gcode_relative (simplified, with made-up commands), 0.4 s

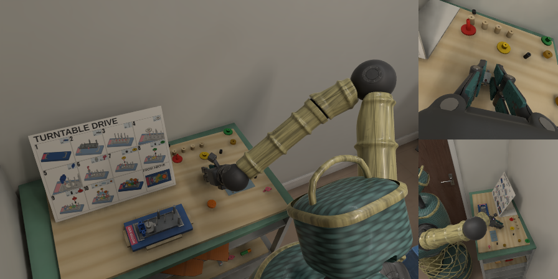R 651 -26 46, 70 3 -71, 5 -100 0, 19. Camera -80 359 1059, 63 -32 -71, -37 -92 8

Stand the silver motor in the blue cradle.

G91 G1 X-0.4 Y-0.2 Z9.4 A0.0 B0.0 C0.0 S11.0
